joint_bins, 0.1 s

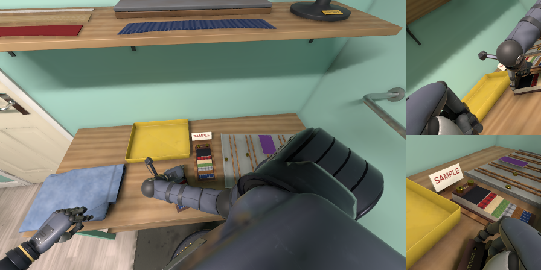R joints 10 -2 -34 71 -41 -96 155, 471 -178 40, 50 -17 -85, -33 -94 0, 50, tips 16 3 125, 14 91 126, 6 45 63, -10 43 56, -22 42 51. L joints 6 47 -25 97 110 -48 -79, 451 176 190, 18 -46 -87, -30 81 -50, 0, tips 21 -44 80, 18 -48 125, 6 -44 75, -10 -40 66, -22 -38 60. Torso joints 871. Base. Head -42 52. Camera 106 -50 796, 46 -41 -79, -67 -74 0

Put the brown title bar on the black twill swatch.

128 128 128 126 128 129 129 94 128 128 128 128 128 128 128 128 128 128 128 128 128 128 128 128 128 128 128 128 128 128 0 128 128 128 128 128 128 128 128 128 128 128 128 128 128 128 128 128 128 128 128 128
